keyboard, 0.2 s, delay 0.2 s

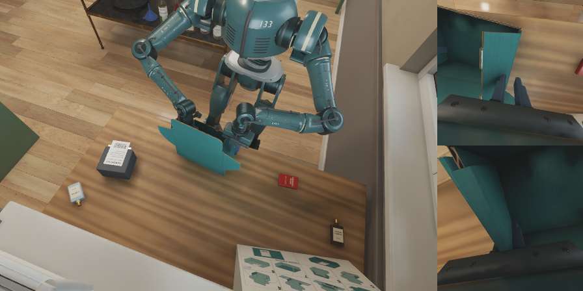R -122 963 566, -12 96 -24, 89 0 -45, 9. L 97 851 479, -11 99 -13, 89 4 -45, 18. Base. Camera 1722, 4 86 51, 100 -4 0

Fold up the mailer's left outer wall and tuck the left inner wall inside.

R> x4 L> a9 f16 s4 k3 j1 z42
